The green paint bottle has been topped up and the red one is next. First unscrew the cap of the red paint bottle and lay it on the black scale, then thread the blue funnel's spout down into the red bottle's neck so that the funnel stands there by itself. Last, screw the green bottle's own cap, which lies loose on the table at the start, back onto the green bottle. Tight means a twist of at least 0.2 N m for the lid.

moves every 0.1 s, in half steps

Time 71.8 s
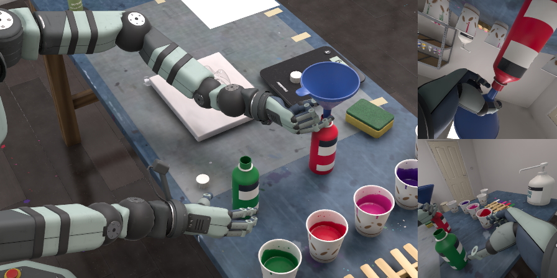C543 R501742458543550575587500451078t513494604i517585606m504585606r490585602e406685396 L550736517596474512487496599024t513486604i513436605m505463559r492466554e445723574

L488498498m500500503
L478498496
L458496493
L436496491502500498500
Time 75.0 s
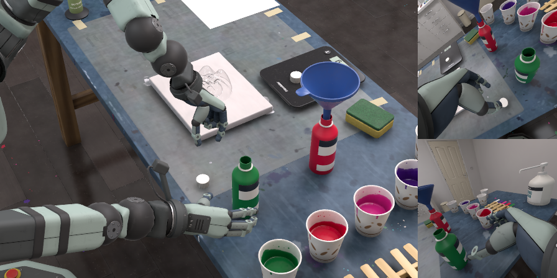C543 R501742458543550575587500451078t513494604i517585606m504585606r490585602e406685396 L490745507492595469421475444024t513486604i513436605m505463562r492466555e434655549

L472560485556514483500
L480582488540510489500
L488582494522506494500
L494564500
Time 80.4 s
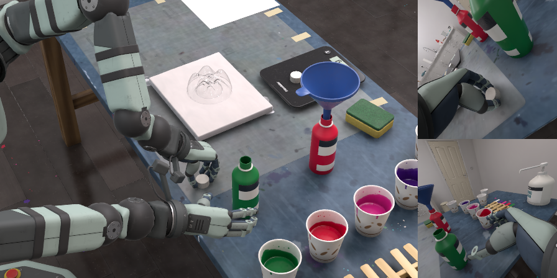C543 R501742457543550575587500451078t513494604i517585606m504585606r490585602e406685396 L487774507500600500415500447022t513481604i518445606m503446605r490451602e442670523

Lt501485496i500509497m500504498
hold
hold
hold
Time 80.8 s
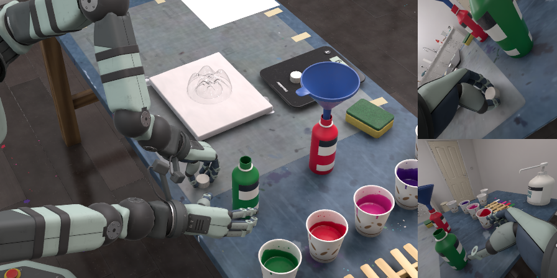C543 R501742457543550575587500451078t513494604i517585606m504585606r490585602e406685396 L487774507500600500415500447021t513480604i518445605m503446605r490451602e442670523

L496490500
L496472498e504496518
L498438496
L502406494
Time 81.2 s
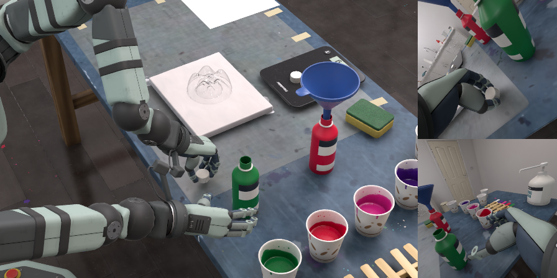C543 R501742457543550575587500451078t513494604i517585606m504585606r490585602e406685396 L487767507500600500415500447021t513480604i519445605m503446605r490451602e440666525

L508388488
L514384480
L522382476
R496502504500502500500 L529390471
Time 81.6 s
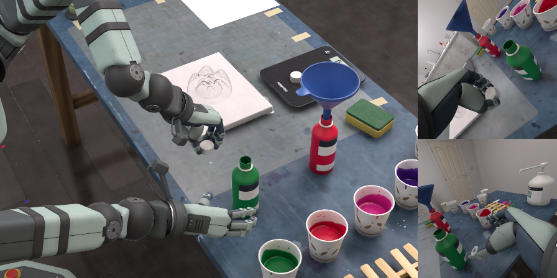C543 R501742457543550575587500451078t513494604i517585606m504585606r490585602e406685396 L491743503500600500415500447021t513480604i519445605m503446605r490451602e431654528

R485506534494516506500 L545420455
R475512566490528510500 L563456439
R484522582488528508500 L569490437
R501530574490522506500 L559512445i499510497m501505498
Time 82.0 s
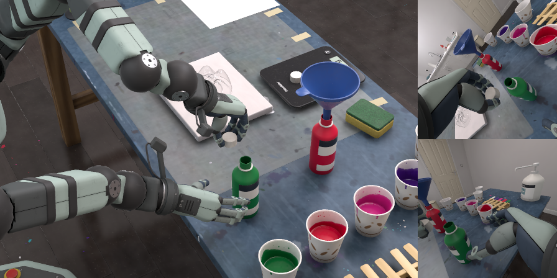C543 R499744468550557565579501438078t513494604i517585606m504585606r490585602e412681407 L504732493499600500415499447021t513479604i519445605m503446605r490451602e430658516

R503520546494514502500 L535518463t501483495i498512496m501506498
L510512480t501481495i498513496
R494498498 L496504494t500487497i499510498m500505499
hold
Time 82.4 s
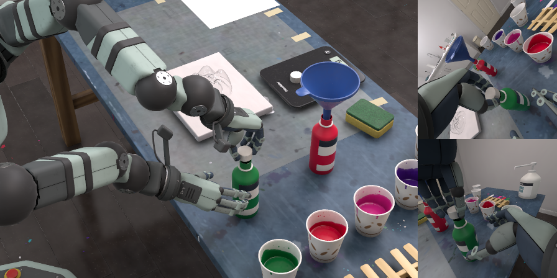C543 R499747474554559560575500434078t513494604i517585606m504585606r490585602e416682415 L509734487500600500415500447021t512480604i517445606m504446605r490451602e432665510

Li500510497
Lt501486497
L498502500
hold
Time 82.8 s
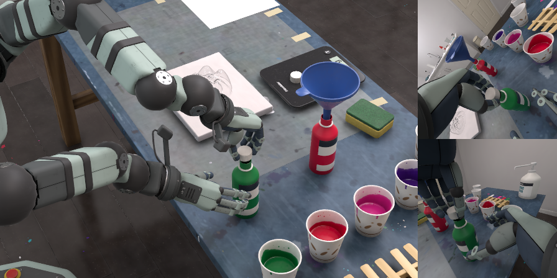C543 R500747474554559560575500434078t513494604i517585606m504585606r490585602e416683415 L509734488500600500415500447022t512480604i518446605m503446605r490451602e432665510

hold
R494498498
hold
R496500498
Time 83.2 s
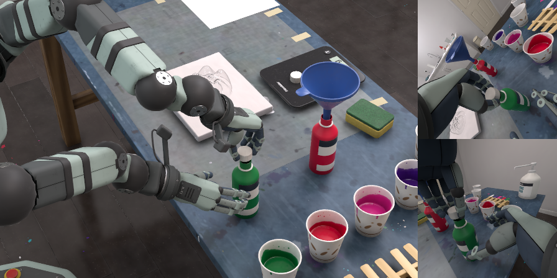C543 R499747474554559561575500434078t513494604i517585606m504585606r490585602e416682415 L509734487500600500415500447022t512480604i518446605m503446605r490451602e432665510

hold
hold
R514520516t500504500i500499500m500497500r500497500
R531538537t500505500i500498500m500496500r500495500
R535544543t500505500i500498500r500495500
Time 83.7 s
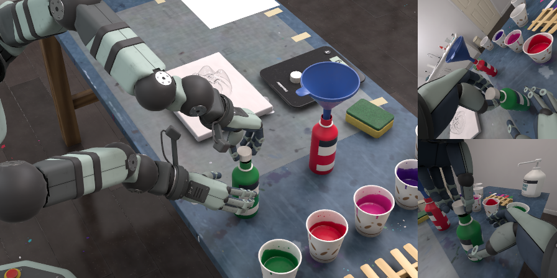C543 R504752479554559561575500434072t513498605i517583606m504582606r490582602e419686419 L509734487500600500415500447022t512480604i518446605m503446605r490451602e432665510

R531536537t500505500i500497500m500496500r500495500
R519526526t500505500i500496500m500496500r500495500
R510518516t500505500m500496500r500495500
R504508506t500505500i500497500m500496500r500495500
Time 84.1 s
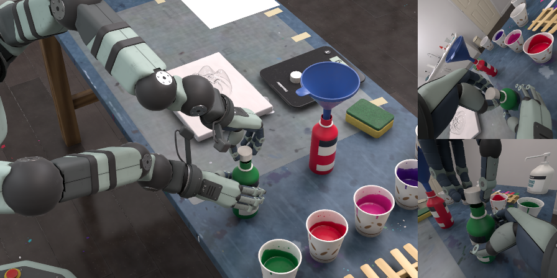C543 R509757485554559560575499434062t513504604i517579606m504578606r490576602e422692427 L509734487500600500415500447022t512480604i518446605m503446605r490451602e432665510

Rt500505500i500497500m500495500r500495500
Rt500505500r500495500
Rt500504500i500497500m500495500r500495500
Rt500499500i500497500m500495500r500495500
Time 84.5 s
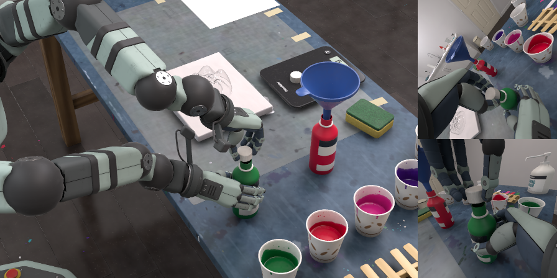C543 R509757485554559561575499434054t513508604i517576606m504573606r490570602e423692428 L509734487500600500415500447022t512480604i518446605m503446605r490451602e432665510

Rm500495500r500495500
Ri500497500m500495500r500495500
R496502498m500495500r500499500
R494504498i500497500m500494500r500501500
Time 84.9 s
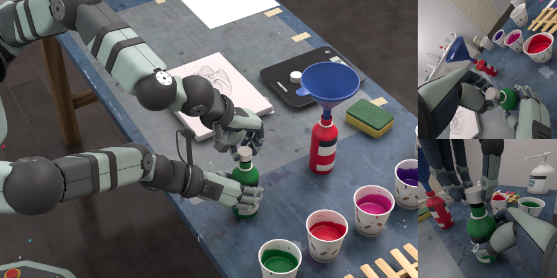C543 R509757485554559560575499434052t513505604i517573606m504568606r490567602e423692428 L509734487500600500415500447022t512480604i518446605m503446605r490451602e432665510

R494506500i500497500m500500499
R496508500
R496508500i501497499
R496506498i501497500
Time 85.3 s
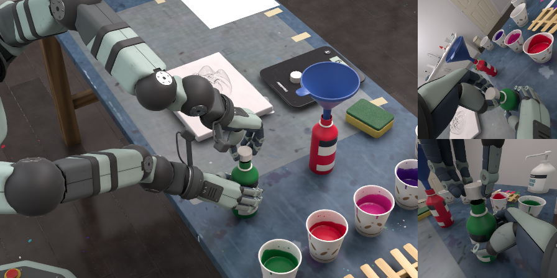C543 R509759485554559560575499434051t513505604i518569605m504569605r490568602e423693428 L509734487500600500415500447022t512480604i518446605m503446605r490451602e432665510

Ri500496500
Ri500495500
Ri500495500
Rt500515499i500493499m500496500r500498500
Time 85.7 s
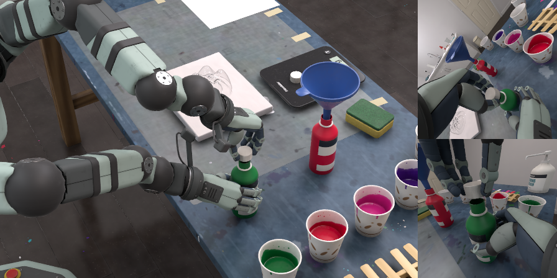C543 R509759485554559560575499434050t513505604i518566606m504568605r490568602e423693428 L509734487500600500415500447022t512480604i518446605m503446605r490451602e432665510

Rt502531495i499486497m500492499r500496500
Rt503542489i499479495m500489498r500494499
Rr500494499
Rt503540488i499476494m500486497
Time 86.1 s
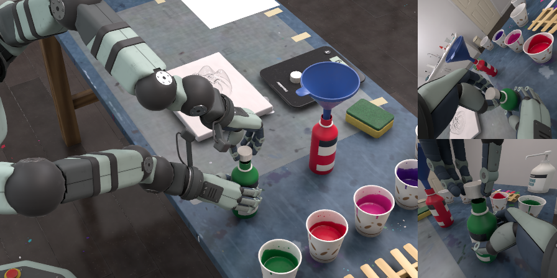C543 R509759485554559560575499434045t513509605i518566605m503567605r489566602e423693428 L509734487500600500415500447022t512480604i518446605m503446605r490451602e432665510

Rt503540487
R496502498r501494499
R496504498
hold
R494506498 Lt502485496i499508497m501505497
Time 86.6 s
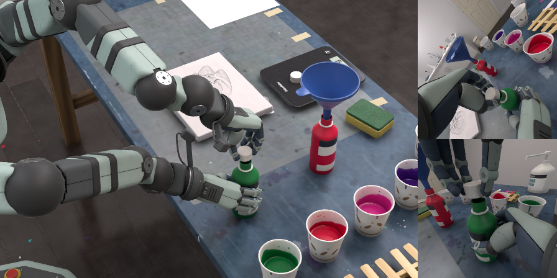C543 R509759485554559560575499434045t514509605i517566605m503567605r490566602e423694428 L509734487500600500415500447022t512480604i518446605m503446605r490451602e432665510

R496506498502500502500
hold
hold
Rt501540487
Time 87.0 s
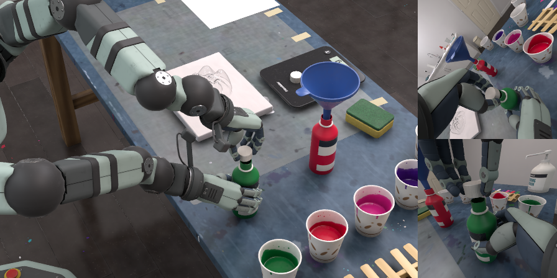C543 R509759485554559561575500434045t514509605i518566605m503567605r490566602e423694428 L509734487500600500415500447022t513480604i517445605m504446604r490451602e432665510

hold
L500504502494500508500
L506506504490500518500
L508506506486500524500
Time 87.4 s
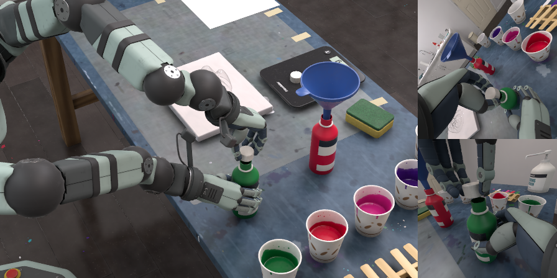C543 R509759485554559561575500434045t514509605i518566605m503567605r490566602e423694428 L510735488492600495416490447022t513480604i517445605m504446604r490451602e434666511

L502510504485500526500
Rt500540487 L498510504488500520500
L496510502
L494508500
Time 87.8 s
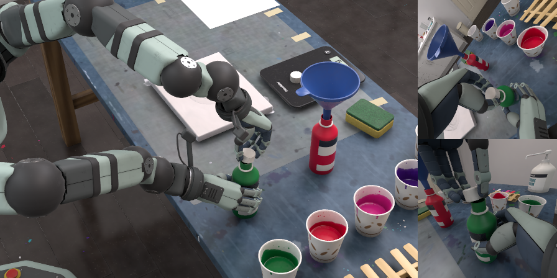C543 R509759485554559561575500434045t514509605i517566605m503567605r490566602e423694428 L511736488481597488418477448022t513480604i517445605m504446604r490451602e437669512

L490506498
L488504496504500494500
L488504496508500486500
L488506494510500480500t500486496i500509498m500504499
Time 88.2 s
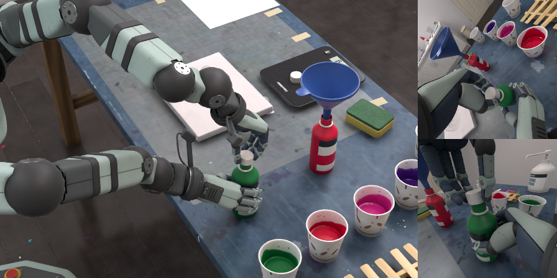C543 R509759485554559561575500434045t514509605i517566605m503567605r490566602e423694428 L510737487487599492416485448022t513480604i517445605m504446604r490451602e436668512

L490506496512498478500
L494506498512498482500
L494508498508500486500
Rt499540487 L494510498506500490500
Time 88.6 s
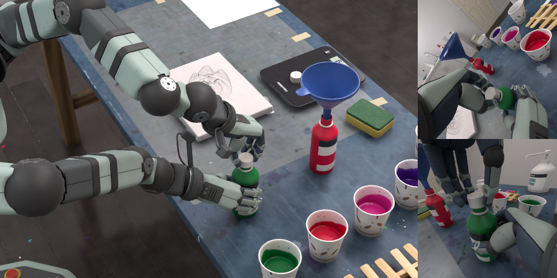C543 R509759485554558561575500434045t514509605i517565605m503567605r490566602e423694428 L509739487499600499415499447022t512479604i518445606m504446605r490451602e434667510

L496508500502500496500
L496506500
hold
hold
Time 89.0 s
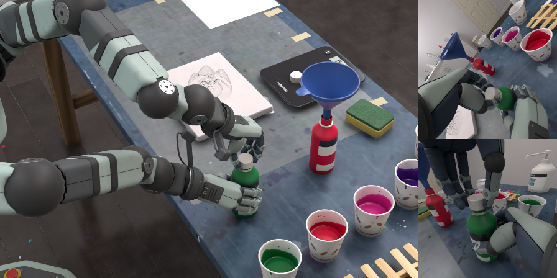C543 R509759485554558561575500434045t513509605i517565605m503567605r490566602e423694428 L509739487500600500415500447022t512480604i518445606m504446605r490451602e434667510

L496504500500506500500t501485496i499510497m500506498
L498504500500542500500t501486497
L498504500500580500500t501484496i499511497
L496504500500598500500t501482495i500512497
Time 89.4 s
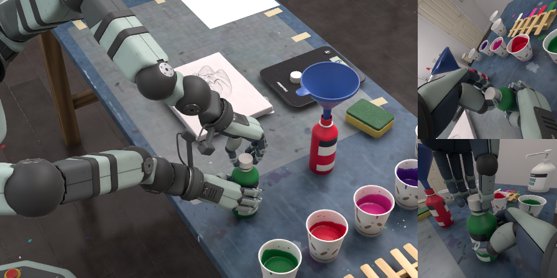C543 R509759485554558561575500434045t513509605i517565605m503567605r490566602e423694428 L510739487500600500402500482021t512480604i517445605m503447605r490451602e434661519

L496502498500602500500t501479494i500512496m501506498
L496502496500602500500e528506599
L496502496500602500500
L496502498500602500500
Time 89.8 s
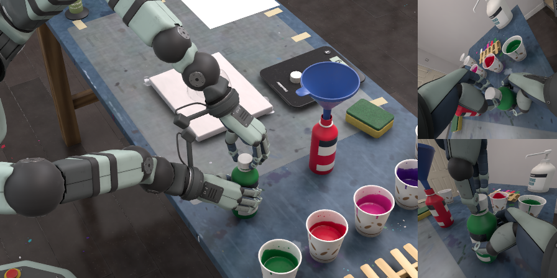C543 R509759485554558561575500434045t513509605i517565605m503567605r490566602e423694428 L509740487500600501416499554021t512480604i518446605m504446605r490451602e437658538

L496502498500602500500
L496502498498600500500
L496502498498602500500
L496502500500602498500
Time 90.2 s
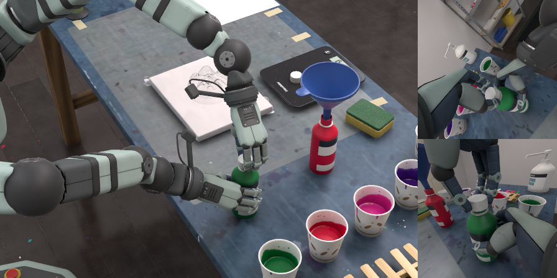C543 R509759485554558561575500434045t513509605i517565605m503567605r490566602e423694428 L509740487500600500474500597021t512480604i518446605m504446605r490451602e442666545

L494502500500596498500
R494506496 L492502500500560500500
L492502500500524500500
hold
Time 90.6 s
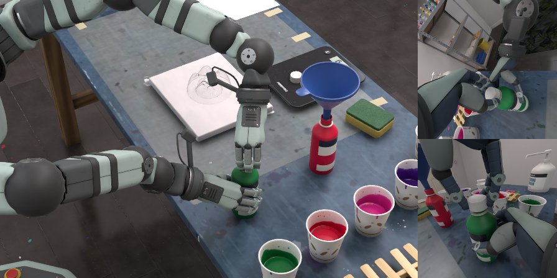C543 R509759485554558561575500434045t512509605i517565605m503567605r490566602e423694428 L509740487500600500511500599021t513479604i518445605m504446605r490451602e448675542

hold
Lt501487497i499508498m500504498
Lt500496499i500503499m500502499
Lt500501500i500499500m500499500
Lr500499500
Lt500501500m500499500r500498500
Li500499500m500499500
Lt500503500i500497500m500497500r500496500
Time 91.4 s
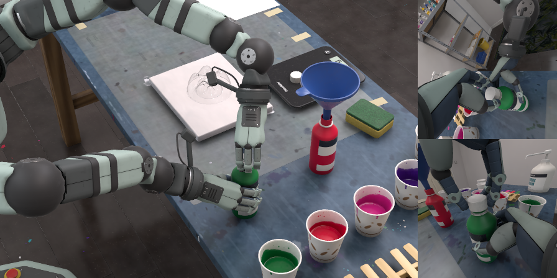C543 R509759485554558561575500434045t512509605i517565605m503567605r490566602e423694428 L509740487500600500510500599026t513482604i518443606m504444605r490449602e448675542

Lt500506500i500493500m500492500r500491500
Lt500508500i500490499m500489500r500488500
Lt500505500i500493500m500492500r500490500
Lr500491500
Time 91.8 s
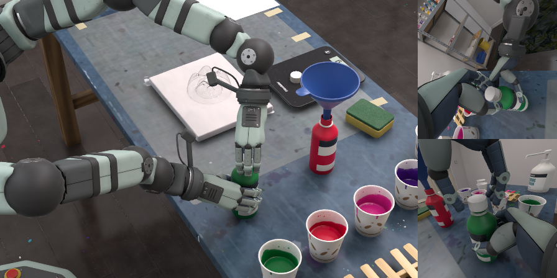C543 R509759485554558561575500434045t512509605i517565605m503567605r490566602e423694428 L509740487500600500510500599042t513488604i518434605m504434605r490438602e448675542

hold
L494500498500492500500
L496500496500458500500
Rt501541487m501486496r500495500 L498498496500422500500
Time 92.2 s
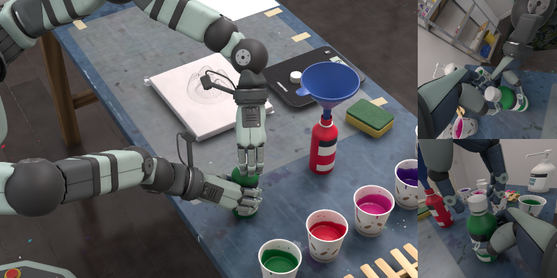C543 R509759485554558561575500434045t512509605i517565605m503567605r490566602e423693428 L509740487500600500490500599043t513489604i518433606m504434605r490433602e446672543

L498498498500404500500
L498500500500400500500e480468506
R496506498 L498500498500400500500
L498500498500400500500
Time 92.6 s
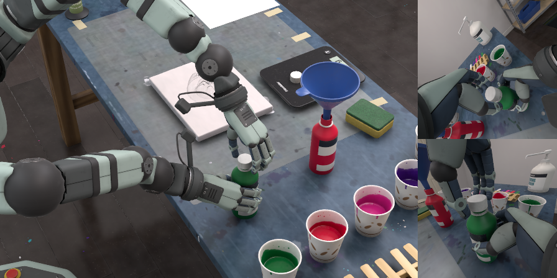C543 R509759485554559561575500434045t512509605i518565605m504567605r489566602e423694428 L509740487499600500425500566043t513489604i518433606m504433605r490433602e439661544

L496502498500400500500
L498502498500400500500
L498502498502398500500
L496502498502400500500
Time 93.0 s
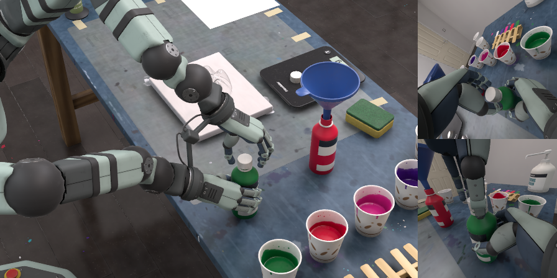C543 R509759485554559561575500434045t512509605i518565605m504567605r489566602e423694428 L509740487500600500400500499043t513489604i518433606m504433605r490433602e435658529

L496502498500398500500
L496504500500404500500
L494504498500440500500
L492502496500478500500
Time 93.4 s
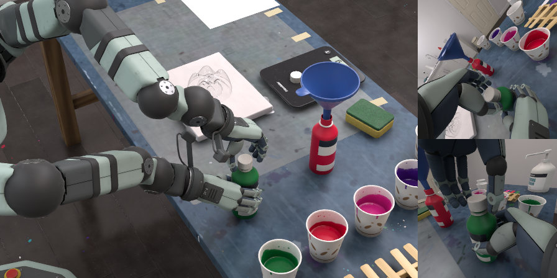C543 R509759485554558561575500434045t512508605i518565605m504567605r489566602e423694428 L509740487500600500415500447043t513489604i518433606m504433605r490433602e434667511

hold
L496502502
hold
hold
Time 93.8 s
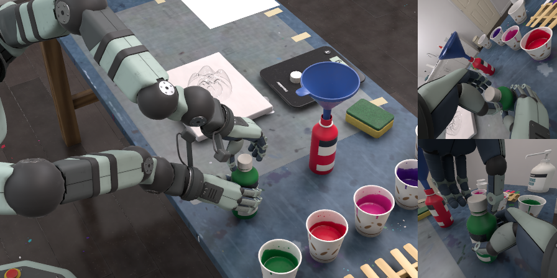C543 R509759485554559561575500434045t512508605i518565605m504567605r489566602e423694428 L509740487500600500415500447043t513489604i518433606m504433605r490433602e434667510

L496502498
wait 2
L498502500t500497500i500502500m500502500r500502500
L500502502t500494500i500505500m500505500r500505500
Li500505500
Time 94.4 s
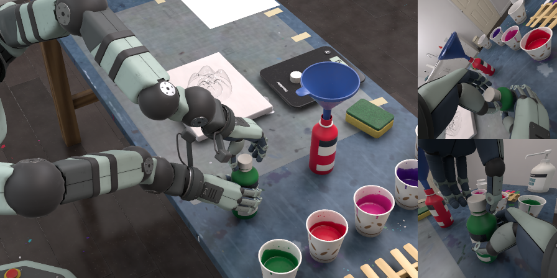C543 R509759485554559561575500434045t512508605i518565605m504567605r489566602e423694428 L510740488500600500415500447036t513485604i518436606m504436605r490436602e434668510

Lt500495500i500506500m500505500r500505500
Lt500496500i500506500m500505500r500505500
Rt502541487r500494499 Lt500501500i500506500m500505500r500505500
Li500506500m500505500r500505500
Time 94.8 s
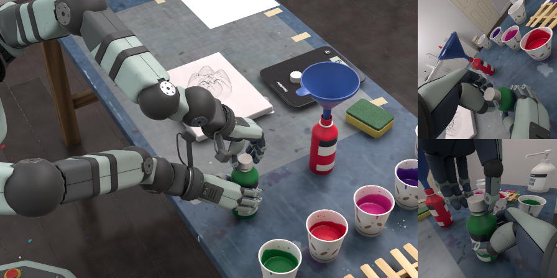C543 R509759485554559561575500434045t512508605i518565605m504567605r489566602e423694428 L510740487500600500415500447028t513484605i518443606m504442605r490442602e434668510

Li500507500m500505500r500505500
Li500507500m500505500r500505500
L496502500500506500500i500507500m500505500r500505500
L498502500500540500500i500501499m500505500r500505500
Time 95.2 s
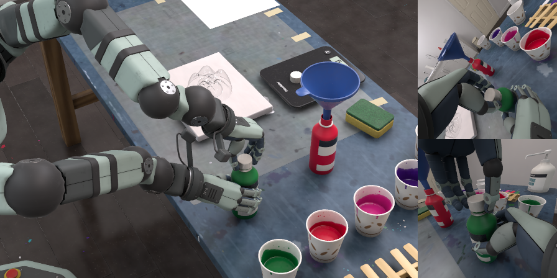C543 R509759485554559561575500434045t513508605i518565605m504567605r489566602e423694428 L510740487500600500413500451025t513485605i518448607m504448605r490448602e434667510

L496500500500578500500m500505500r500505500
L496500500500596500500t500493499i500506498m500500499r500506500
L494500498500602500500t500485497i499512497m500501498r500506500
L496500496500602500500t501479495i499516495m500503497e528506601
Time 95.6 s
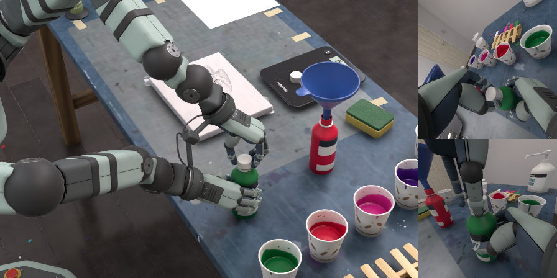C543 R509759485554559561575500434045t513508605i518565605m504567605r489566602e423694428 L510741488500600501402500519022t513483604i518448606m504449605r490455602e435658529

L496500496500602500500t501479495i499517494m500505498
L496500498500602500500t501479495i499518493
L496498500500602500500t502480495
L496500500500602500500
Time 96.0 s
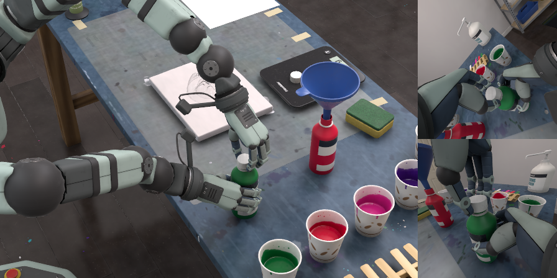C543 R509759485554559561575500434045t513508605i518565605m504566605r489566602e423694428 L510741487500600500440500580020t512482604i519448606m503450605r490456602e439661544

L496500500500602500500
L494500502500602500500
L492500504500594502500
L492500504502560502500
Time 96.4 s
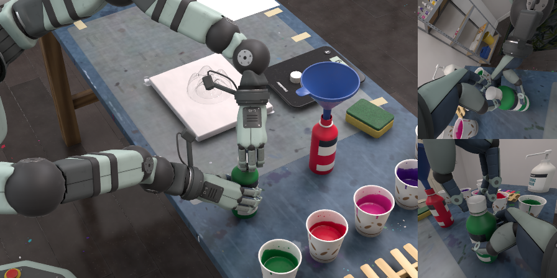C543 R509759485554558561575500434045t513508605i518565605m504566604r489566602e423694428 L509741487500600499506501600020t513482604i518448606m503450605r490456602e447674543

L492500504502524500500
hold
hold
L492500500500500500500
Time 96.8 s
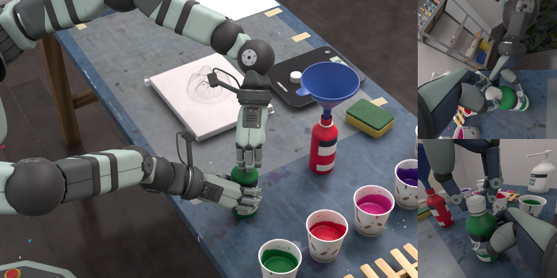C543 R509759485554558561575500434045t513508605i518564605m504566604r489566602e423694428 L509741487501600499511501599020t513482604i518448606m503450605r490456602e448676542

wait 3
Lt503483496i498517494m500503499
Lt501493499i499507498m500501500
Lt500501500i501500500m500500499
Li501500500m500500499r500499500
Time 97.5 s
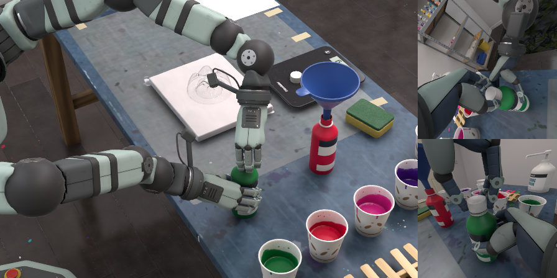C543 R509759485554559561575500434045t513508605i518564605m504566604r489565602e423694428 L509741487501600499512501599023t512483604i518446607m503449605r490456602e448676542

Lt500501500i501500500m500500499r500498500
Lt500501500i500500499m500499500
L494500500t500502500i500499499m500498500r500497500
Lt500505500i499495499m500493500r500493500
Lt500506500i499489499m501487500r500490500
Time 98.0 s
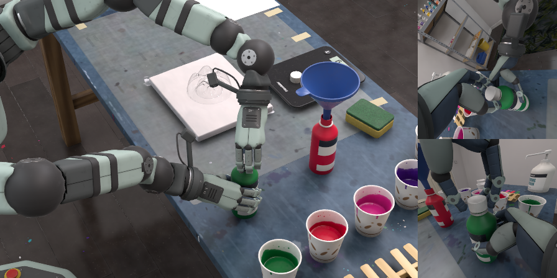C543 R509759485554559561575500434045t513508605i518565605m504566604r489565602e423694428 L509741487501600499511501599031t512486604i518442606m503444605r490451602e448676542

Lt500507500i499486498m501486500r500482500
Lt500504500i499492499m500491500
Lt501501500i500498500m500497500
L494500498500498500500t501498500r500495500
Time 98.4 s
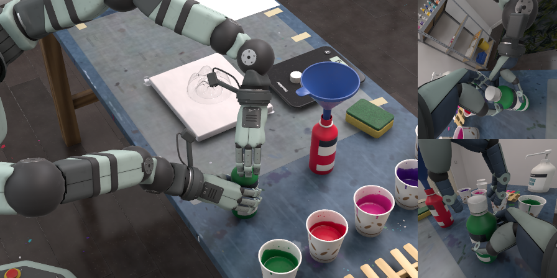C543 R509759485554559561575500434045t513508605i518565605m504566604r489565602e423694428 L509741487500600499511501599046t512490604i518432605m504433605r490435602e448676542

L498500500502466502500m500501500
L502500502502430502500t500498500i500501500
L502498502500410500500
L500500502500406498500
